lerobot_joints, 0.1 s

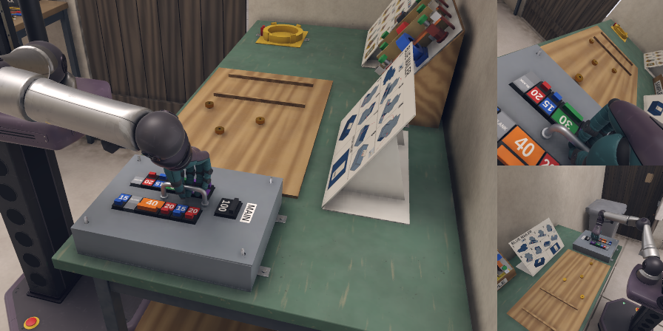R joints 66 74 76 62 -31 94 -105, 523 -231 95, 4 3 -100, -14 99 3, 0, tips 17 42 123, 21 54 127, 5 43 121, -13 48 121, -28 52 108. Torso joints 671. Base. Camera 844 -919 672, -21 80 -56, 96 26 1
{"j1.pos": 65.8, "j2.pos": 73.6, "j3.pos": 75.9, "j4.pos": 61.8, "j5.pos": -31.1, "j6.pos": 93.9, "j7.pos": -105.4, "grip.pos": 0, "thumb_x.pos": 16.7, "thumb_y.pos": 42.4, "thumb_z.pos": 123.3, "index_x.pos": 21.5, "index_y.pos": 54.4, "index_z.pos": 126.8, "middle_x.pos": 5.0, "middle_y.pos": 42.9, "middle_z.pos": 120.6, "ring_x.pos": -12.9, "ring_y.pos": 47.6, "ring_z.pos": 121.3, "little_x.pos": -28.0, "little_y.pos": 51.5, "little_z.pos": 108.5, "t1.pos": 671.3, "forward.pos": 0.0, "left.pos": 0.0, "turn_left.pos": 0.0}

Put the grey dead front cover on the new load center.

{"j1.pos": 65.7, "j2.pos": 73.6, "j3.pos": 75.8, "j4.pos": 61.6, "j5.pos": -31.1, "j6.pos": 94.1, "j7.pos": -105.4, "grip.pos": 5, "thumb_x.pos": 15.2, "thumb_y.pos": 30.5, "thumb_z.pos": 122.6, "index_x.pos": 22.4, "index_y.pos": 64.7, "index_z.pos": 125.7, "middle_x.pos": 4.0, "middle_y.pos": 54.4, "middle_z.pos": 122.1, "ring_x.pos": -13.4, "ring_y.pos": 59.8, "ring_z.pos": 121.3, "little_x.pos": -28.0, "little_y.pos": 63.1, "little_z.pos": 109.0, "t1.pos": 671.3, "forward.pos": 0.0, "left.pos": 0.1, "turn_left.pos": 0.0}
